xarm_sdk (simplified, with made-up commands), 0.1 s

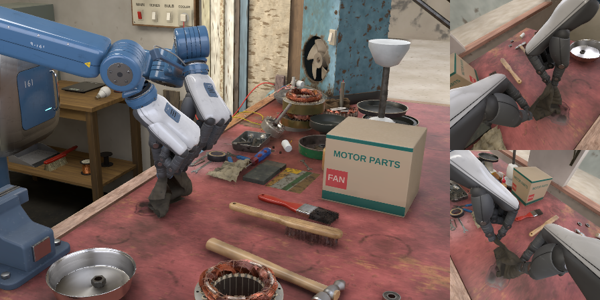R 761 -376 1000, -30 19 -93, 93 26 -25, 0, tips 19 59 177, 26 74 179, 9 64 89, -14 61 80, -31 59 72. L 765 -251 996, -32 -12 -94, -87 43 24, 0, tips 23 -61 177, 25 -80 179, 9 -64 89, -15 -61 79, -31 -59 72. Camera 1200 -1400 1452, -27 90 -34, 96 28 0
right.set_servo_cartesian([761.3, -375.9, 1000.1, -165.0, -15.1, 101.7])
right.set_gripper_position(0)
right.move_thumb(18.5, 58.7, 176.9)
right.move_index(25.5, 73.8, 178.8)
right.move_middle(9.0, 64.3, 88.6)
right.move_ring(-14.2, 61.1, 79.6)
right.move_little(-31.1, 59.0, 72.5)
left.set_servo_cartesian([764.6, -251.1, 996.0, 165.5, -14.3, -112.7])
left.set_gripper_position(0)
left.move_thumb(23.3, -60.9, 177.4)
left.move_index(25.1, -79.5, 179.5)
left.move_middle(9.2, -64.2, 89.0)
left.move_ring(-14.6, -61.2, 79.4)
left.move_little(-31.4, -59.3, 72.2)

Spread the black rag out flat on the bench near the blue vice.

right.set_servo_cartesian([781.0, -378.7, 973.3, -162.7, -15.8, 101.1])
right.move_thumb(24.0, 85.9, 166.2)
right.move_index(28.3, 44.8, 166.3)
right.move_middle(9.0, 64.3, 88.5)
right.move_ring(-14.4, 61.5, 79.3)
right.move_little(-30.5, 58.8, 73.1)
left.set_servo_cartesian([788.0, -252.7, 972.0, 163.2, -15.0, -111.6])
left.move_thumb(24.3, -88.3, 166.5)
left.move_index(27.7, -51.4, 167.5)
left.move_middle(9.3, -64.2, 88.9)
left.move_ring(-14.9, -61.3, 79.1)
left.move_little(-30.8, -59.2, 72.2)
